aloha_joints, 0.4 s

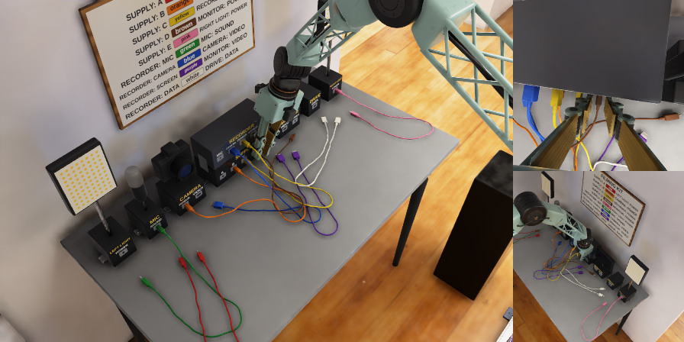R joints 8 62 80 28 33 -29, 1003 -49 57, 18 24 -96, 0 -97 -24, 28. Torso joints 221. Base. Camera 211 726 1168, 49 -46 -74, -72 -69 -4
[0.140, 1.075, 1.392, 0.490, 0.582, -0.514, 0.16, 0.221, 0.000, 0.000, 0.000]

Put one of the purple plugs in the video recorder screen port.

[0.138, 1.038, 1.431, 0.408, 0.577, -0.391, 0.17, 0.221, 0.000, 0.000, 0.000]
